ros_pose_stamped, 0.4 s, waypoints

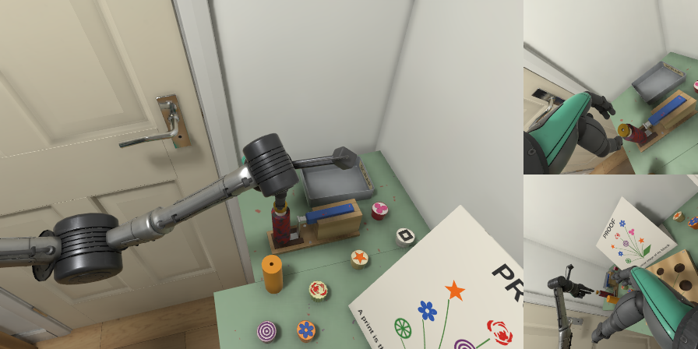R 440 -46 241, -13 99 10, 95 15 -26, 96, tips 15 -12 123, 21 106 124, 4 106 125, -13 107 122, -28 104 102. L 541 371 185, 0 1 -100, -9 -100 -1, 42, tips 15 -18 124, 24 -75 125, 6 -75 125, -10 -40 66, -21 -39 60. Base. Camera 473 -11 691, 7 65 -76, 98 -19 -7
right_pose: {position: {x: 0.4402, y: -0.0460, z: 0.2415}, orientation: {x: -0.507, y: -0.441, z: -0.411, w: 0.616}}
right_gripper: {position: 0.0960}
right_thumb: {thumb_x: 0.0149, thumb_y: -0.0120, thumb_z: 0.1231}
right_index: {index_x: 0.0211, index_y: 0.1056, index_z: 0.1242}
right_middle: {middle_x: 0.0039, middle_y: 0.1063, middle_z: 0.1253}
right_ring: {ring_x: -0.0126, ring_y: 0.1067, ring_z: 0.1216}
right_little: {little_x: -0.0281, little_y: 0.1044, little_z: 0.1022}
left_pose: {position: {x: 0.5413, y: 0.3707, z: 0.1855}, orientation: {x: -0.999, y: 0.045, z: -0.002, w: 0.004}}
left_gripper: {position: 0.0419}
left_thumb: {thumb_x: 0.0153, thumb_y: -0.0184, thumb_z: 0.1240}
left_index: {index_x: 0.0237, index_y: -0.0753, index_z: 0.1252}
left_middle: {middle_x: 0.0060, middle_y: -0.0752, middle_z: 0.1253}
left_ring: {ring_x: -0.0096, ring_y: -0.0404, ring_z: 0.0665}
left_little: {little_x: -0.0209, little_y: -0.0387, little_z: 0.0597}
base: {forward: 0.0000, left: 0.0000, turn_left: 0.000}

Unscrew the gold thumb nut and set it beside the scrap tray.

right_pose: {position: {x: 0.4400, y: -0.0458, z: 0.2414}, orientation: {x: -0.507, y: -0.441, z: -0.411, w: 0.616}}
left_pose: {position: {x: 0.5418, y: 0.3703, z: 0.1841}, orientation: {x: -0.996, y: 0.090, z: -0.001, w: 0.004}}
left_gripper: {position: 0.0411}
left_thumb: {thumb_x: 0.0153, thumb_y: -0.0199, thumb_z: 0.1240}
left_index: {index_x: 0.0238, index_y: -0.0751, index_z: 0.1253}
left_middle: {middle_x: 0.0068, middle_y: -0.0755, middle_z: 0.1254}
left_ring: {ring_x: -0.0097, ring_y: -0.0404, ring_z: 0.0668}
left_little: {little_x: -0.0215, little_y: -0.0386, little_z: 0.0595}
base: {forward: -0.0001, left: -0.0001, turn_left: 0.000}
